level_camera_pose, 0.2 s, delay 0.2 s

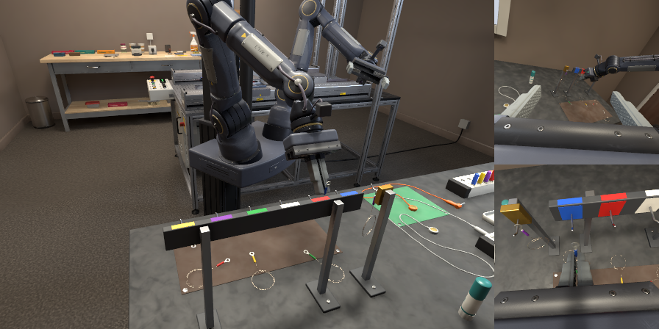R 165 322 526, 21 78 -59, -94 0 -33, 3. L 390 169 959, -29 7 -95, -91 -32 25, 110. Camera 525, 1 46 89, 100 -2 0
R541581382521578441406500467003 L597542490471507405409468525110

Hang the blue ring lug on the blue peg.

R542580380521578440405500467000
